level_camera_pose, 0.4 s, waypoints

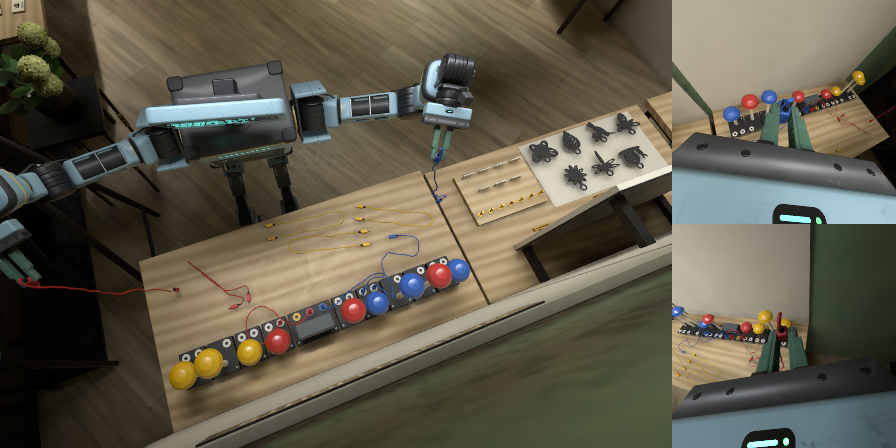R -629 822 168, 54 54 -65, -77 0 -64, 13. L 299 815 498, -14 53 -84, -99 1 16, 13. Base. Camera 2208, 4 94 35, 100 -5 0
R343705292554554435423500436013 L575704374486553416401501516013 B500500500

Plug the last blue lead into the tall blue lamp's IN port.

R343705292554554435423500436000 L575704374486553416401501516000
